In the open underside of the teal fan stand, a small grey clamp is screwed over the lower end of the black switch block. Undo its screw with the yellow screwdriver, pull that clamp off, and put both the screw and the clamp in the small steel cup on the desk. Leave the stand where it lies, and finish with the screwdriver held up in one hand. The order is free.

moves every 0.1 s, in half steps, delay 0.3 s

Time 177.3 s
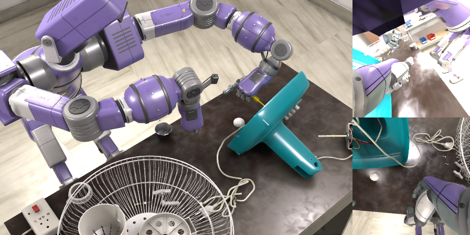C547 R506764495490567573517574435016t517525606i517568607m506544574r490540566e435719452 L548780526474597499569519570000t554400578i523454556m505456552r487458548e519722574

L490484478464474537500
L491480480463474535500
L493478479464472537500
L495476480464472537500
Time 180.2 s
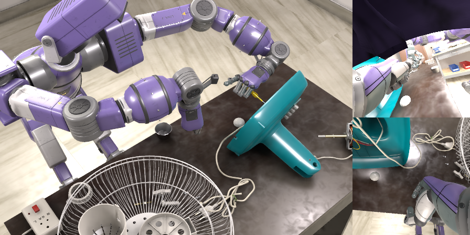C547 R506764495489567573517574435016t517525606i517568607m506544574r490540566e435719452 L544776524458589484556539573000t554400578i523454556m505456552r487458547e518725578

L542490533575546428500
L539476526576544432500e505460467
L535468519577542433500
L534462511576542432500
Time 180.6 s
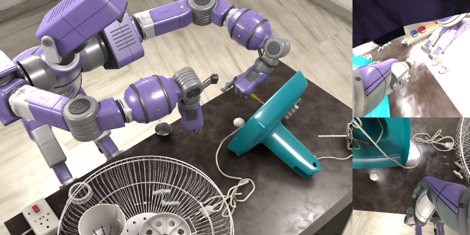C547 R506764496489567573517574435016t517525606i517568607m506544574r490540566e435719452 L554778535516591537581466548000t554400578i523454556m505456552r487458547e517716576

L529458504576544432500
L524458495575546432500
L523460487573546433500e498460415
L516464482563540442500e496468411
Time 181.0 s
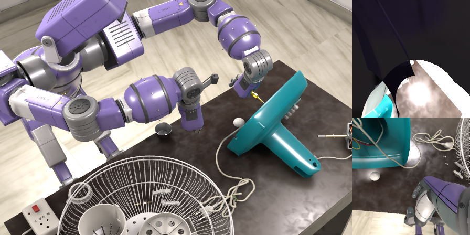C547 R506764495489567573517574435016t517525606i517568607m506544574r490540566e435719452 L564768539568539562556418490000t554400578i523454556m505456552r487458547e518707566

L510468480554534451500e497486418
L503478483540526464500e499500441
L501486488528518476500
L499494494514510487500
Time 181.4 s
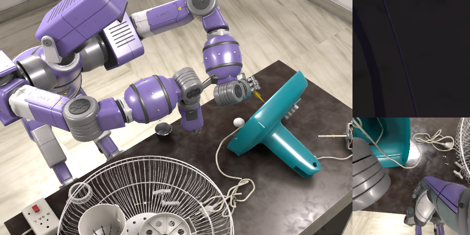C547 R506764495489567573517574435016t517525606i517568607m506544574r490540566e435719453 L568758536587484546513418445000t554400578i523454556m505456552r487458547e517701549

hold
hold
hold
hold
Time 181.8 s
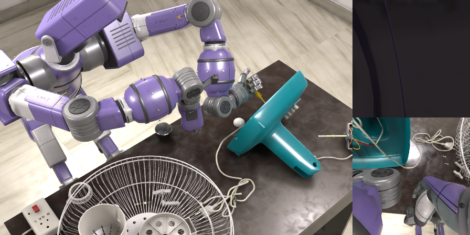C547 R506764495489567573517574435016t517525606i517568607m506544574r490540566e435719452 L568755533587462530493428431000t554400578i523454556m505456552r487458547e517702543

L502502504
L504504505
hold
hold
hold
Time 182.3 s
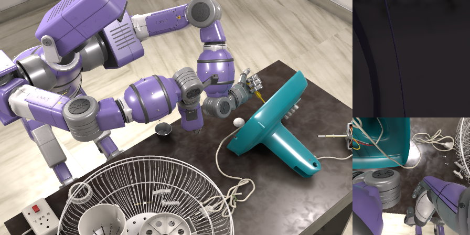C547 R506764495489567573517574435016t517525606i517568607m506544574r490540566e435719452 L569755533587462531493428431000t554400578i523454556m505456552r487458547e517702544

L502502499
L504502498499498503500
L504502498497498503500
L503504501495498504500
L501504502494496505500
L501504502494496505500
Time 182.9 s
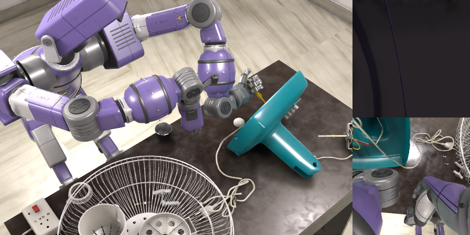C547 R506764495489567573517574435016t517525606i517568607m506544574r490540566e435719453 L569756533588464531495428431000t554400578i523454556m505456552r487458547e517702544

L503504501495496504500
L503504501495498504500
L502504499496498502500
L502502499496498502500
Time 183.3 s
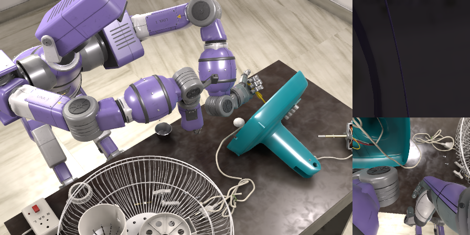C547 R506764496489567573517574435016t517525606i517568607m506544574r490540566e435719453 L570757534588469535499425434000t554400578i523454556m505456552r487458547e517702545

hold
hold
hold
L499496498505502496500
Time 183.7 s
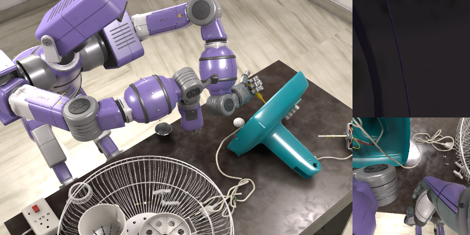C547 R506764495489567573517574435016t517525606i517568607m506544574r490540566e435719453 L570757534589471536501423436000t554400578i523454556m505456552r487458547e518702546

L500494496507504492500
L499494494509504491500
L500494496507502492500
L502498499502500499500
